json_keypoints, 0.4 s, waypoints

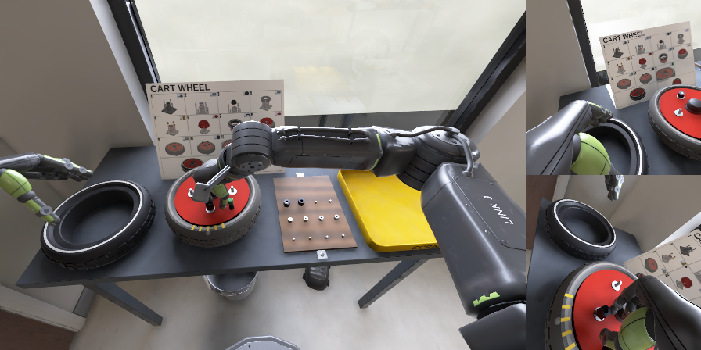R 426 85 122, 0 0 -100, 61 80 0, 12, tips 15 28 125, 15 66 126, 6 43 74, -10 40 66, -21 39 59. L 402 358 198, 1 -50 -87, -100 -1 0, 96, tips 15 12 123, 21 -106 124, 4 -106 125, -13 -107 122, -28 -104 102. Base. Head -4 45. Camera 103 -4 525, 70 -5 -71, -7 -100 0
{"right": {"points": [425.8, 85.4, 241.5, 416.0, 72.3, 121.6, 435.4, 97.8, 121.5], "thumb": [14.7, 27.5, 124.7], "index": [15.3, 65.8, 125.8], "middle": [5.8, 43.3, 73.9], "ring": [-10.1, 39.8, 66.1], "little": [-21.2, 39.4, 59.4]}, "left": {"points": [401.6, 417.9, 301.8, 344.2, 357.1, 198.0, 460.2, 358.8, 197.7], "thumb": [15.0, 12.0, 123.1], "index": [21.1, -105.6, 124.2], "middle": [4.0, -106.2, 125.3], "ring": [-12.6, -106.9, 121.5], "little": [-28.2, -104.4, 102.2]}, "base": [0.0, 0.0, 0.000], "head": [-0.070, 0.784]}

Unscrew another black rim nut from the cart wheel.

{"right": {"points": [412.9, 115.9, 242.2, 402.9, 103.6, 122.3, 421.8, 128.0, 122.2], "thumb": [14.9, 28.6, 124.3], "index": [15.1, 65.6, 125.7], "middle": [5.7, 43.4, 74.1], "ring": [-10.2, 39.7, 66.1], "little": [-21.5, 39.4, 58.8]}, "left": {"points": [400.2, 419.9, 301.8, 343.2, 359.4, 197.7, 459.2, 361.2, 197.7]}, "base": [0.0, 0.6, 0.001], "head": [-0.073, 0.784]}
